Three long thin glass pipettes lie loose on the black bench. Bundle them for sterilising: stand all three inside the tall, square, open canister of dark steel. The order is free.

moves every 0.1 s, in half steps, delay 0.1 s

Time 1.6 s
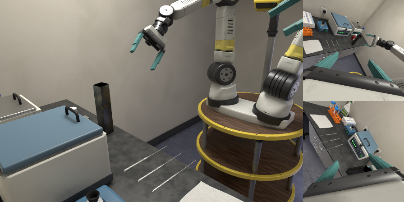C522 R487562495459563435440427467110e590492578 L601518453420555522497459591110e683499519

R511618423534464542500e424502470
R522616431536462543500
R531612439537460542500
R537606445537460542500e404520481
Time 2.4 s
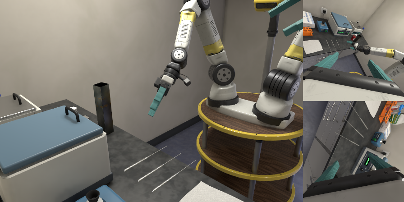C522 R497605470454569444514443419110e555499570 L601518453420555522497459591110e683499519

R528552480524472526500e409550492
R526546486522474525500e413554492
R527538489520474523500e420556494
R527530492519476522500e428556495
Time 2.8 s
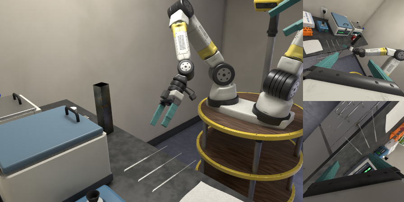C522 R504618466452569446545467417110e531512568 L601518453420555522497459591110e683499519

R525524495518480519500e437556494
R522520496517482518500e441556494
R521516497516482516500e448554494
R519512501513484513500e456548497
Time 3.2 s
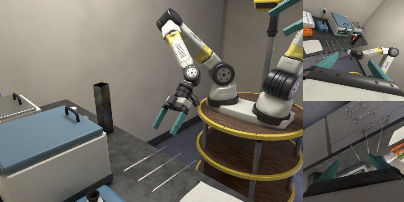C522 R509623465450570448560485422110e518524567 L601518453420555522497459591110e683499519

R515508503511486512500e463544497
R513506502509488511500e469540496
R511504502509492508500e475534495
R508502503507494507500e481526497
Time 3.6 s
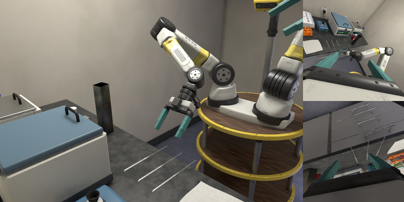C522 R511624465449569449568495427110e512531567 L601518453420555522497459591110e683499519

R508500503504496505500e487520498
R505500503502498504500e491512499
R502500501502498501500e496506499
hold
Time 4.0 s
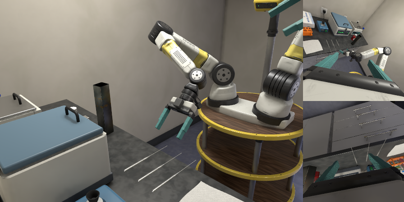C522 R512625465449570450570500429110e509535566 L601518453420555522497459591110e683499519

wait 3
R502498504
hold
hold
R503504502500500500460
